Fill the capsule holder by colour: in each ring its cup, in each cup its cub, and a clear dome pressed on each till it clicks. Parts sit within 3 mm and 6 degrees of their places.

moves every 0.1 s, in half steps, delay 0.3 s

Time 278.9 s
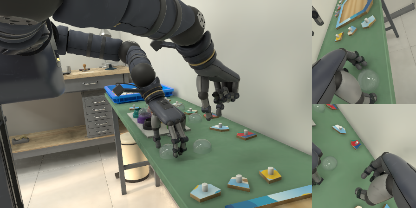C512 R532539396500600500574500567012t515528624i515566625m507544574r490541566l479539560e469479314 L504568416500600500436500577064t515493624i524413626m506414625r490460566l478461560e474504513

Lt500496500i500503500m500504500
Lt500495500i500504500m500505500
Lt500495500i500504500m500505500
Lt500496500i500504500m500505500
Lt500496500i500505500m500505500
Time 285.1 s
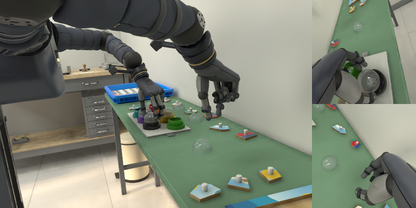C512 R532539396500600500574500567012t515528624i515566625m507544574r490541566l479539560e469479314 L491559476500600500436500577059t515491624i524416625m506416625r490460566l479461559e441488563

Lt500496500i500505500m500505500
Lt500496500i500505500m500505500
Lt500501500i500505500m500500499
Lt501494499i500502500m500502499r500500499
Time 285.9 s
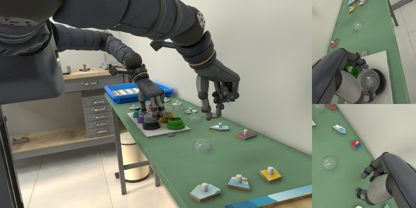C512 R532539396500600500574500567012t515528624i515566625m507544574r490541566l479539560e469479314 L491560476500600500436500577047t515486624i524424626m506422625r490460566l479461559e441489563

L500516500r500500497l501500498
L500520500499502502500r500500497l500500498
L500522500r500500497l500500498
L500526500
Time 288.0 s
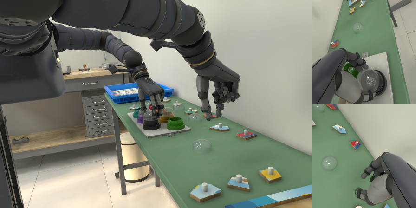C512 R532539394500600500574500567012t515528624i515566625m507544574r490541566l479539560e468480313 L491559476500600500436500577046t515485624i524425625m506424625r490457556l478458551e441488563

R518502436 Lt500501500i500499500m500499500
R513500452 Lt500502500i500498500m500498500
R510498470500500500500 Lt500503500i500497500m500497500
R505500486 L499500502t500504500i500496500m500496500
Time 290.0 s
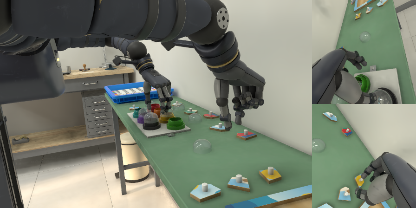C512 R538539377500600500574500567012t515528624i515566625m507544574r490541566l479539560e460482309 L501551462499600500433500574063t515492625i524414625m506414625r490460566l478461559e457485551

L558498416500492497500e554506413
L557500418500492497500e546504412
L556502419500492497500e539510412
L552512424498492499500e531512416
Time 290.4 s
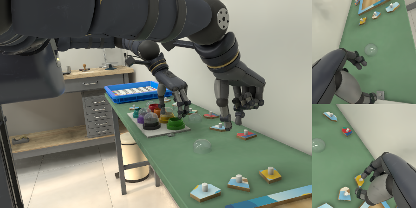C512 R538539377500600500574500567012t515528624i515566625m507544574r490541566l479539560e460482309 L513550444499600500429499570063t515492625i524414625m506414625r490460566l479461559e469487533

L547520431498494499500e524520418
L535522451500496497500e513534440
L522518471e503540467
L510512490e498526489
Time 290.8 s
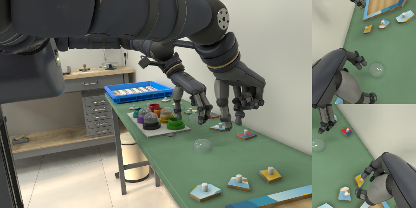C512 R538539377500600500574500567012t515528624i515566625m507544574r490541566l479539560e460482309 L525552426499600500425500566063t515492625i524414625m506414625r490460566l479461559e476490514

Le498510499
L499500502500498500500
L499500502
hold
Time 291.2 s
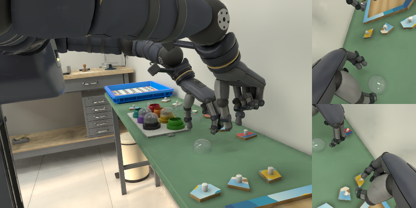C512 R538539377500600500574500567012t515528624i515566625m507544574r490541566l479539560e460482309 L529555420500600500424500565063t515492625i524414625m506414625r490460566l479461559e477495509

L499502502
L499514502e497524498
L497530500e491546498
L497548500e485564496
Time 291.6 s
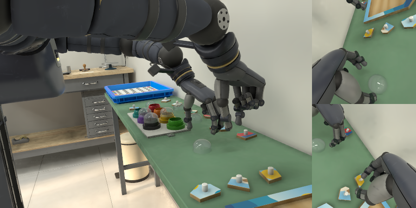C512 R538539377500600500574500567012t515528624i515566625m507544574r490541566l479539560e460482309 L528556421500600500423500564063t515492625i524414625m506414625r490460566l479461559e477495509

L498560503e484562495
L499548502e488538496
L499528502e495516496
L498510499e497508498
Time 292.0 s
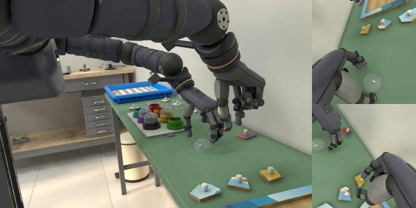C512 R538539377500600500574500567012t515528624i515566625m507544574r490541566l479539560e460482309 L528565421500600500423500564063t515492625i524414625m506414625r490460566l479461559e474507509

hold
hold
Lt500496500i500505500m500504500
L500500500m500505500
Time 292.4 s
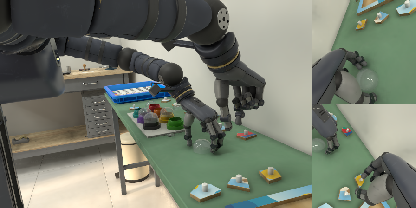C512 R538539377500600500574500567012t515528624i515566625m507544574r490541566l479539560e460482309 L528569421500600500423500564063t515492625i524414625m506414625r490460566l479461559e473510508

Lt500496500i500505500m500505500
Lt500496500i500505500m500505500
Lt500496500i500505500m500505500
Lt500496500i500505500m500505500
Lt500501500i500505500m500499500
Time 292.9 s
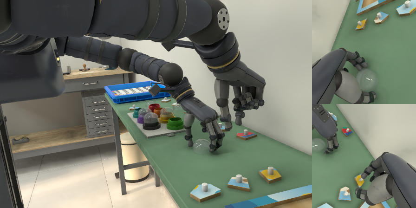C512 R538539377500600500574500567012t515528624i515566625m507544574r490541566l479539560e460482309 L528569421500600500423500564054t515488625i524419625m506419625r490460566l479461559e473510508

Lt500497500i500501500m500501500
Lt500492499i499501499m500503499r500500498l500500499
Lt501487498i499503499m500505499r500500497l500500497
Li499505500m500505499r500500497l501500497
Lt500489499i500507500m500507499r500500497
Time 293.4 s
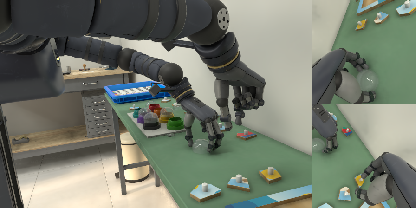C512 R538539377500600500574500567012t515528624i515566625m507544574r490541566l479539560e460482309 L528569421500600500423500564050t515487625i524424625m506422625r490460566l479461559e473510508

Lr500500497l501499498
Lr500500497l500500498
Lt500488499r500500497l500500498
Lm500505499r500500497l500500498
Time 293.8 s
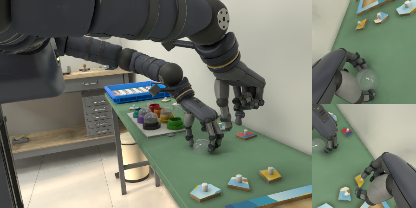C512 R538539377500600500574500567012t515528624i515566625m507544574r490541566l479539560e460482309 L528569421500600500423500564047t515485624i524424626m506423625r490460562l479461556e473510508

L499494502
L497486508r500499498l500499498
L492470527
L487458548
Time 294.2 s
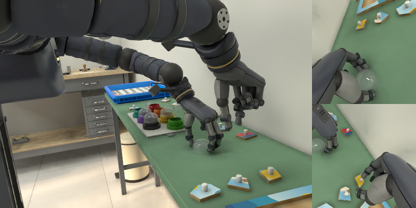C512 R538539377500600500574500567012t515528624i515566625m507544574r490541566l479539560e460482309 L528569421500600500423500564046t515485624i524424626m506423625r490460559l479460553e473510508

L480456570t501488499r499499499l500499499
L472462589e477472590
L468474601
L468484606r500498499
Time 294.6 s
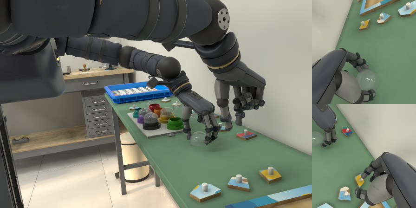C512 R538539377500600500574500567012t515528624i515566625m507544574r490541566l479539560e460482309 L526562428500600500423501564046t515485624i524424626m506423625r490459557l479459552e472506519

L468488606
L469490604
L472494597
L474500581e450484560
